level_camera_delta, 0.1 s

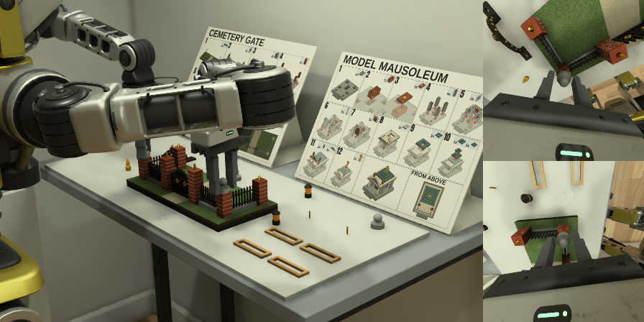R -52 528 1366, 1 100 0, -68 0 -73, 35. L -229 528 1585, 0 100 0, -9 0 -100, 35. Base. Camera 618, -1 33 94, 100 3 0

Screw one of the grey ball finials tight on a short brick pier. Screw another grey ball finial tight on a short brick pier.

R500500500500445500500 L500500500500443500500 B500500500
